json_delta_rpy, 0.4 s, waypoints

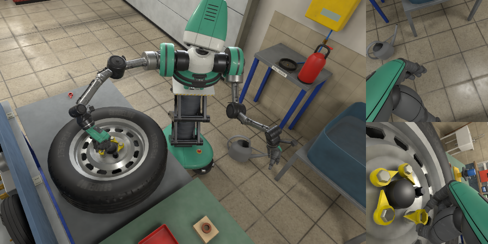R 577 -519 213, 38 -8 -92, 22 98 0, 13, tips 15 26 124, 15 62 126, 7 45 62, -10 43 55, -23 42 50. L 618 372 132, 55 -10 -83, 55 -70 45, 96, tips 15 12 123, 21 -106 124, 4 -106 125, -13 -107 122, -28 -104 102. Base. Camera 1251 -294 1185, -66 14 -74, 8 99 11

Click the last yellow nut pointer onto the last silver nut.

{"right": {"position": {"x": -0.4, "y": -0.2, "z": -11.3}, "rotation": {"roll": 0.1, "pitch": -0.2, "yaw": -0.2}, "grip": 0.00, "thumb": {"thumb_x": 1.0, "thumb_y": 15.8, "thumb_z": -4.0}, "index": {"index_x": 2.4, "index_y": -16.4, "index_z": -5.2}, "middle": {"middle_x": 0.0, "middle_y": 0.0, "middle_z": 0.1}, "ring": {"ring_x": -0.7, "ring_y": 0.6, "ring_z": 0.2}, "little": {"little_x": 0.3, "little_y": 0.0, "little_z": 0.0}}, "left": {"position": {"x": -0.1, "y": 0.1, "z": 0.0}}, "base": {"forward": -0.1, "left": 0.0, "turn_left": 0.0}}
